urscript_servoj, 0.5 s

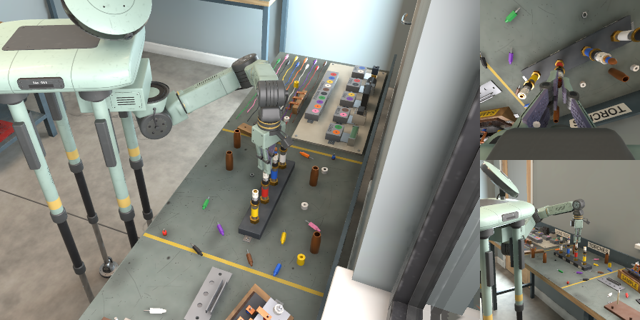R joints -17 109 68 101 66 107 -39, 584 -271 1025, 0 0 -100, 79 62 0, 6. Torso joints 603. Base. Camera 444 -1230 1854, 5 76 -64, 100 -6 0
servoj([-0.3032, 1.9075, 1.1848, 1.7567, 1.1486, 1.8653, -0.6752])
rq_move(243)
set_torso([0.603])
set_base([0.000, 0.000, 0.0000])

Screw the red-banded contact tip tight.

servoj([-0.2958, 1.8984, 1.1797, 1.7544, 1.1584, 1.8707, 0.5098])
rq_move(247)
